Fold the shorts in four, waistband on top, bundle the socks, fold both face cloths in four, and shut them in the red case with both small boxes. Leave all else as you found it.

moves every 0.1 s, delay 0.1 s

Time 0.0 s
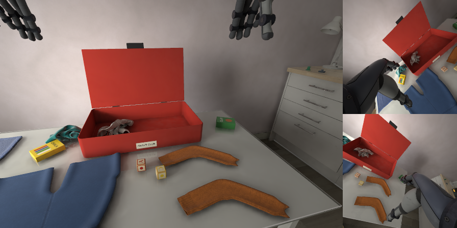C526 R537500332500600500492500600096t515488623i521606624m504606625r487607622l472604602e592499269 L420501340500600500507500400096t515512623i521394624m504394625r487393622l472396602e397506261 E495526

hold
E510505
E535517
E569533
E600548
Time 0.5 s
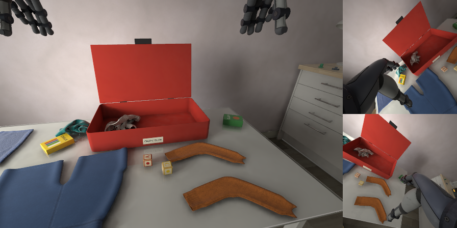C528 R545499329500600500499500600096t515488623i521606624m504606625r487607622l472604602e595498263 L429500346500600500500500400096t515512623i521394624m504394625r487393622l472396602e400505269 E499528

E617557
E615556
E594546
E560529
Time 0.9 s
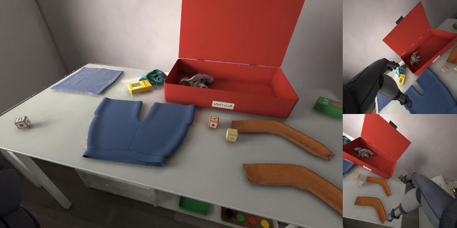C541 R588493299500600500544500590096t515488623i521606624m504606625r487607622l472604602e603492217 L492494366500600500455500411096t515512623i521394624m504394625r487393622l472396602e431499310 E526541

hold
hold
hold
hold
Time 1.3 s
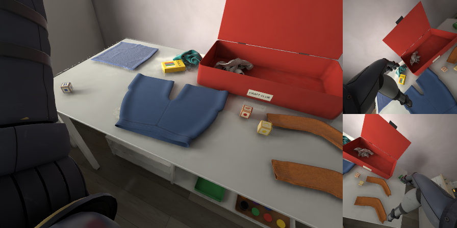C545 R598491286500600500557500582096t515488623i521606624m504606625r487607622l472604602e601490202 L513492366500600500442500418096t515512623i521394624m504394625r487393622l472396602e445497320 E535545

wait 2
E498500
E484498
E458494
E425489
E393485
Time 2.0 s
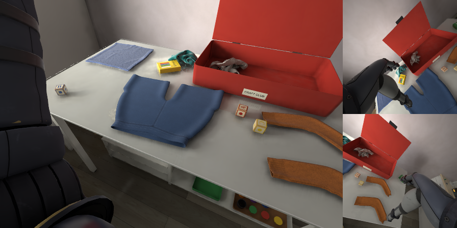C545 R594491291500600500553500585096t515488623i521606624m504606625r487607622l472604602e602490208 L505492366500600500447500415096t515512623i521394624m504394625r487393622l472396602e439497317 E532545

E367481
E352479
E348478
E357479
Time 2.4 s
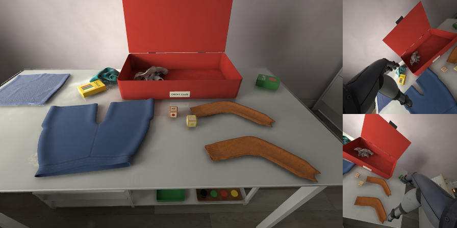C541 R550493328500600500505500600096t515488623i521606624m504606625r487607622l472604602e597492259 L436494351500600500495500400096t515512623i521394624m504394625r487393622l472396602e402499276 E503540

E376482
E406487
E442492
hold
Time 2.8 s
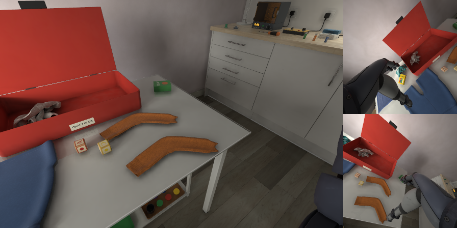C536 R488495339500600500451500587096t515488623i521606624m504606625r487607622l472604602e564494305 L379496297500600500548500412096t515512623i521394624m504394625r487393622l472396602e390501216 E471536

hold
hold
hold
hold
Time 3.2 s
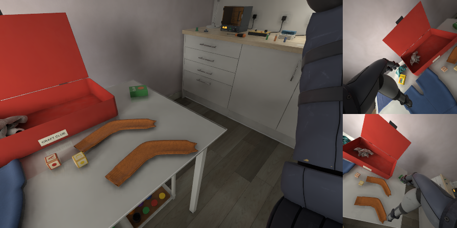C535 R477496337500600500443500582096t515488623i521606624m504606625r487607622l472604602e556494310 L372497285500600500557500418096t515512623i521394624m504394625r487393622l472396602e391501205 E465535

hold
E501500
E516502
E545506
E578511
E603515
E610516
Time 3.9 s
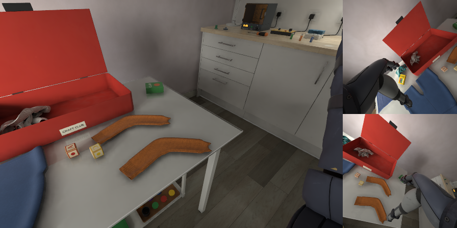C536 R493495339500600500455500589096t515488623i521606624m504606625r487607622l472604602e568494302 L382496303500600500544500410096t515512623i521394624m504394625r487393622l472396602e390501221 E473536

E596514
E565509
hold
hold
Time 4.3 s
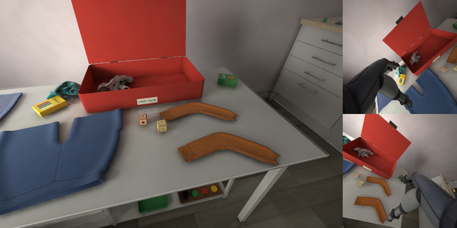C540 R540494332500600500495500600096t515488623i521606624m504606625r487607622l472604602e594492268 L424495344500600500504500400096t515512623i521394624m504394625r487393622l472396602e398499266 E497540

hold
hold
hold
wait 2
R500497500e500497500 L500497500e500497500
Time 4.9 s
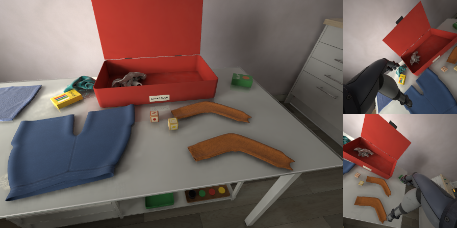C540 R545494330500600500500500600096t515488623i521606624m504606625r487607622l472604602e595492263 L430494347500600500499500400096t515512623i521394624m504394625r487393622l472396602e400499271 E500540

R500490500e500490500 L500490500e500490500
R500482500e500482500 L500482500e500482500
R500476499e499477500 L500475499e502477500
R500473499e497476500 L500473499e504476501
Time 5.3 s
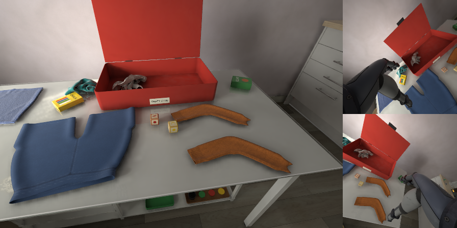C540 R545493330500600500500500600096t515488623i521606624m504606625r487607622l472604602e595492263 L430494347500600500499500400096t515512623i521394624m504394625r487393622l472396602e400499271 E500540

R500474500e497478500 L501475500e503477501
R500478500e500479500 L500478500e501479500
R500480500e501480500 L500480500e499479500
R500479500e501479500 L500479500e500479500
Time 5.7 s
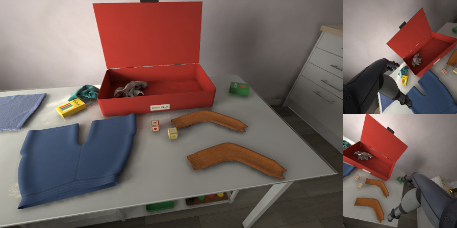C540 R545492330500600500500500600096t515488623i521606624m504606625r487607622l472604602e594492263 L430493347500600500500500400096t515512623i521394624m504394625r487393622l472396602e402499271 E500540

R500479500e500479500 L500479500e500479500
R500481500e502480500 L500481500e498480500
R500487500e505482500 L500487500e494483499
hold
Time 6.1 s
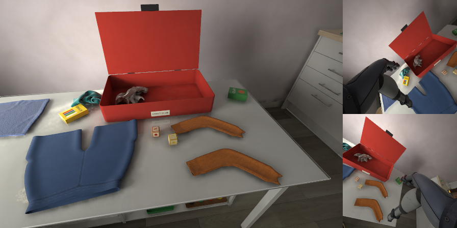C540 R545492330500600500500500600096t515488623i521606624m504606625r487607622l472604602e594491264 L430493347500600500499500400096t515512623i521394624m504394625r487393622l472396602e401498271 E500540

hold
hold
R500499500
hold
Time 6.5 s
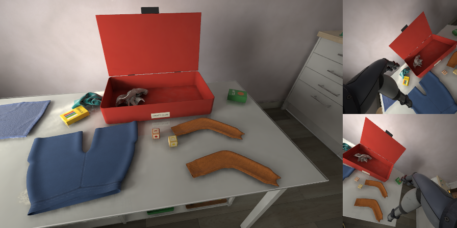C540 R545494330500600500500500600096t515488623i521606624m504606625r487607622l472604602e596492263 L430495347500600500499500400096t515512623i521394624m504394625r487393622l472396602e400499271 E500540

hold
B500500504
L500499500 B500500510
B500500518
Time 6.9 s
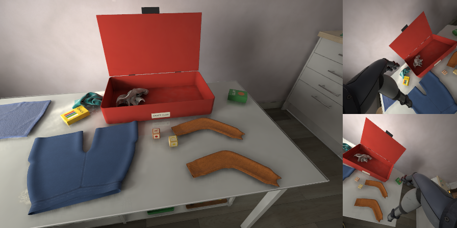C540 R545494330500600500500500600096t515488623i521606624m504606625r487607622l472604602e596492263 L430495347500600500499500400096t515512623i521394624m504394625r487393622l472396602e400499271 E500540

B500500526
L498500499 B500500533
R498499500 B500500539
B500500545
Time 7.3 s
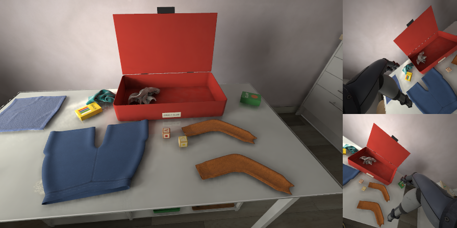C540 R545494330500600500500500600096t515488623i521606624m504606625r487607622l472604602e596492262 L430495347500600500499500400096t515512623i521394624m504394625r487393622l472396602e401499272 E500540

B500500551
L499500499 B500500556
B500500561
B500500567
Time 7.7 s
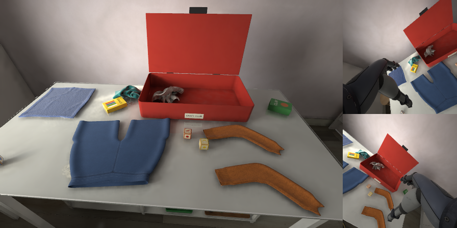C540 R545494330500600500500500600096t515488623i521606624m504606625r487607622l472604602e596492261 L430495347500600500499500400096t515512623i521394624m504394625r487393622l472396602e401499273 E500540

B500500572
R499500500 B500500575
B500500578
B500500581
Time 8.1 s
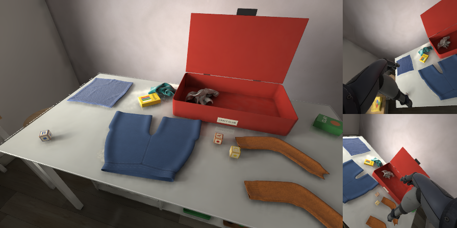C540 R545494331500600500500500600096t515488623i521606624m504606625r487607622l472604602e597492261 L430495347500600500499500400096t515512623i521394624m504394625r487393622l472396602e401499273 E500540

L499499499 B500500583
B500500585
B500500586
B500500587
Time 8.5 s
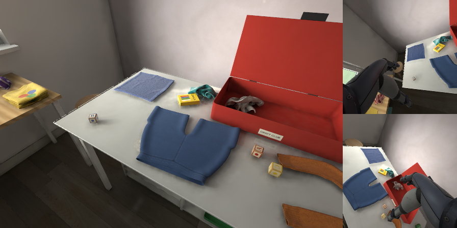C540 R545494331500600500500500600096t515488623i521606624m504606625r487607622l472604602e597492260 L429494347500600500499500400096t515512623i521394624m504394625r487393622l472396602e402499274 E500540

B500500587
B500500586
B500500585
B500500583
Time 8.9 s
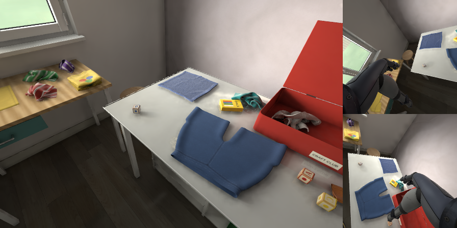C540 R545494331500600500500500600096t515488623i521606624m504606625r487607622l472604602e597492261 L429494347500600500499500400096t515512623i521394624m504394625r487393622l472396602e402499274 E500540

B500500580
B500500577
L501500500 B500500573
B500500569
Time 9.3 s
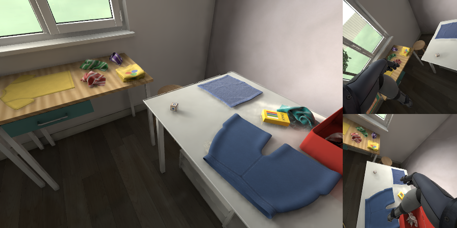C540 R545494331500600500500500600096t515488623i521606624m504606625r487607622l472604602e597492261 L429494347500600500499500400096t515512623i521394624m504394625r487393622l472396602e401499273 E500540

B500500564
B500500560
B500500554
R501500499 B500500548
